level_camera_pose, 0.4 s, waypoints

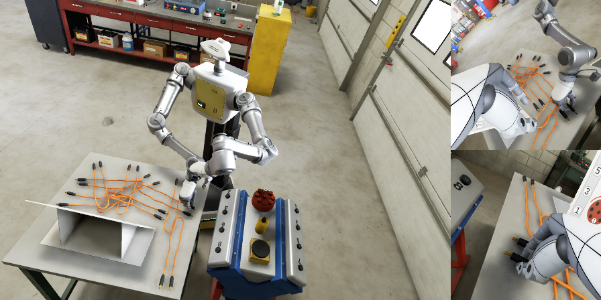R -17 1177 841, 16 99 -6, -41 1 -91, 0, tips 17 38 133, 17 61 135, 7 48 68, -11 46 60. L 14 858 734, 4 100 1, 84 -3 -54, 15, tips 15 -29 134, 17 -72 135, 7 -47 80, -11 -44 72. Base. Camera 1200, 10 66 74, 99 -14 0
R496794460516599494459501409000t500500500i500500500m500500500r500500500 L504714433504600501584497446015t500500500i500500500m500500500r500500500 B500500500

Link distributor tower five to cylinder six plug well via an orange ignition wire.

R496787460516599494459501409000t501514495i502485494
